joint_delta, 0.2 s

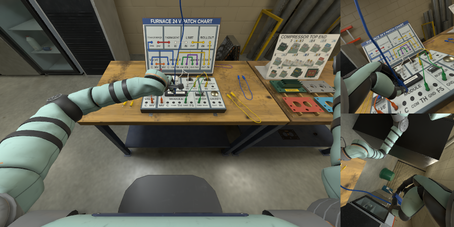R joints 97 52 -29 83 139 -85 -58, 500 -58 591, 72 50 -47, -57 82 0, 3, tips 15 27 90, 16 48 91, 6 38 53. L joints 70 35 -61 104 55 -87 117, 539 -14 188, 18 -35 -92, -98 -6 -17, 4, tips 12 -29 104, 20 -48 106, 5 -44 104. Torso joints 275. Base. Head 0 49. Camera 111 3 573, 59 0 -81, 0 -100 0

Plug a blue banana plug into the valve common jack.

R500501500501500499499497t501507497i501493497m500500500 L500499500499501500500496t501490497i499506497m501503498 B499501500 E500499
